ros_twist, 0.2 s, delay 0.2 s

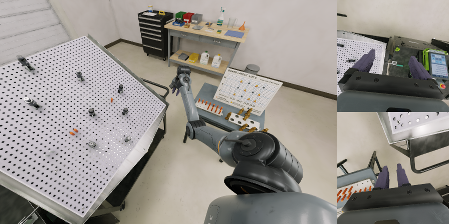R 480 -654 1013, 22 -2 -98, 98 -3 22, 24. L 384 261 1338, 0 0 -100, 0 100 0, 94. Base. Head -60 52. Camera 198 -65 1610, 31 -53 -79, -86 -51 0

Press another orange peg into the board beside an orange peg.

right_twist: {linear: {x: -0.228, y: -0.165, z: -0.068}, angular: {x: -0.01, y: 0.19, z: -0.04}}
right_gripper: {position: 0.024}
left_twist: {linear: {x: 0.000, y: 0.000, z: 0.000}, angular: {x: 0.00, y: 0.00, z: 0.00}}
left_gripper: {position: 0.094}
cmd_vel: {linear: {x: 0.000, y: 0.000}, angular: {z: 0.00}}
head: {pan: 0.00, tilt: 0.00}
